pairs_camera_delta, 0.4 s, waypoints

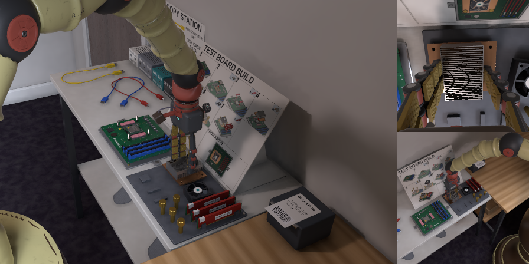R -39 82 1306, -4 84 55, 52 49 -70, 57. Camera 830, 4 -83 -55

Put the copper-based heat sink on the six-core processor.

position x=-38 y=-56 z=+17 rotation rx=+0.2 ry=+0.0 rz=+0.0 grip=-10
